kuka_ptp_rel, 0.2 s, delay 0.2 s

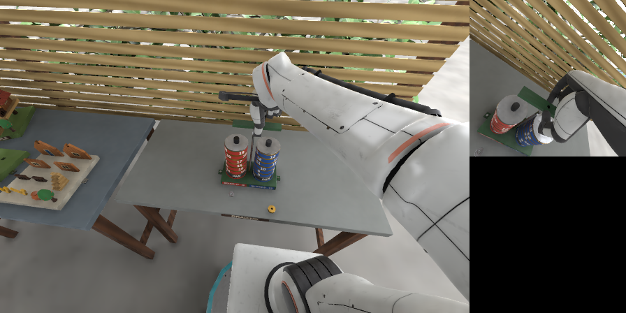R joints -22 -18 122 -34 47 22, 517 147 298, 5 0 -100, 100 -1 5, 11, tips 24 44 154, 25 88 156, 9 64 89, -14 60 79, -31 59 72. Torso joints 475. Base. Camera 17 166 736, 63 8 -77, 12 -99 0

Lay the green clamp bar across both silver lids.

PTP_REL {A1 -0.58, A2 -0.10, A3 0.85, A4 -0.67, A5 -0.54, A6 1.43}
GRIP(0.0)
